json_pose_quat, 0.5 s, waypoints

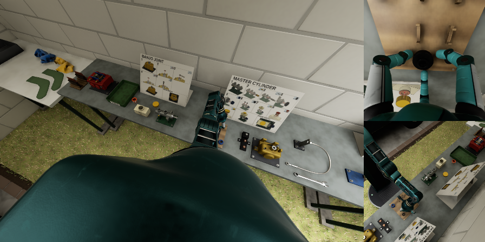R 559 -11 25, 0 0 -100, 38 92 0, 58, tips 0 -37 153, 32 19 152, -32 18 152. Base. Camera 89 28 801, 44 21 -87, 43 -90 0
{"arm": {"position": [0.559, -0.011, 0.025], "rotation": [0.001, -0.195, -0.981, 0.000], "gripper": 0.058, "thumb": [0.000, -0.037, 0.153], "index": [0.032, 0.019, 0.152], "middle": [-0.032, 0.018, 0.152]}, "base": [0.000, 0.000, 0.000]}

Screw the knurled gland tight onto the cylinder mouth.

{"arm": {"gripper": 0.041, "thumb": [0.000, -0.027, 0.153], "index": [0.025, 0.015, 0.152], "middle": [-0.026, 0.015, 0.152]}}
